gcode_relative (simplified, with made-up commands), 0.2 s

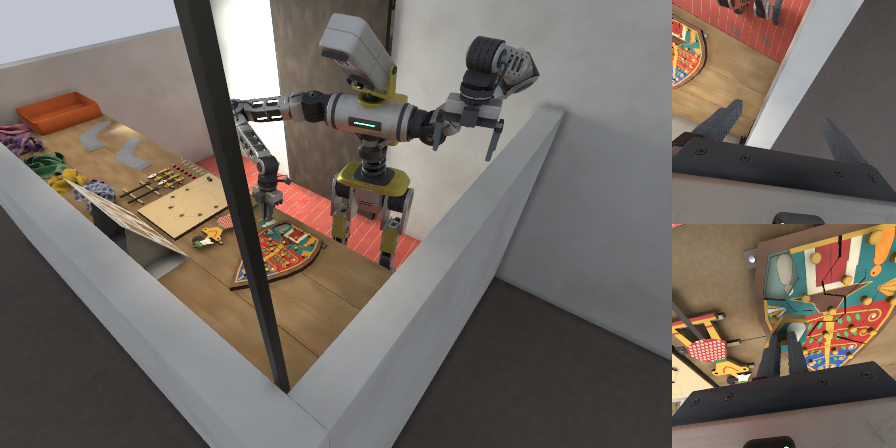R 352 -283 105, 19 -5 -98, 23 97 0, 11. L 376 339 539, 0 0 -100, 0 100 0, 110. Base. Camera 1174 378 960, -68 -31 -66, -41 91 -1

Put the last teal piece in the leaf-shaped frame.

T1 G91 G1 X-35.6 Y8.9 Z-15.2 A-0.5 B-3.5 C8.8 S0.4
